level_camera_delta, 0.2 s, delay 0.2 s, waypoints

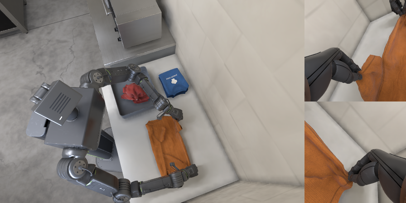R 187 1152 34, 15 99 5, 91 -15 38, 0, tips 14 32 105, 18 39 104, 7 40 106, -11 38 102, -23 40 92. L 117 1090 334, 15 99 -5, -93 16 32, 0, tips 12 -31 105, 18 -43 106, 5 -43 107, -10 -38 102, -23 -40 91. Base. Camera 1208, -5 92 40, 100 5 0

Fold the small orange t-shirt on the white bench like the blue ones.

R480495495501499498501t502523490i498490495m498492496r500501500l500501500 L440490480498507497501t503474488i498514494m500508496r500500500l500499500 B500500500
